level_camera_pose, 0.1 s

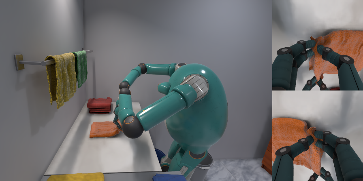R -79 517 996, -6 100 -7, 99 7 12, 0, tips 0 -16 144, 12 0 145, -12 0 146. L -68 514 862, -8 100 6, -99 -7 -10, 1, tips 0 6 143, 12 -12 144, -12 -12 148. Base. Camera 1356, 2 29 96, 100 -6 0
R480629499494600493599507512000t500500500i500500500m500500500 L483629466492600506401493490001t500500500i500500500m500500500 B500500500

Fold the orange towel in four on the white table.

R479628499494600493599507512000t500520491i500487492m500483491 L482627465492600506401493490000t500483491i500510497m500522490
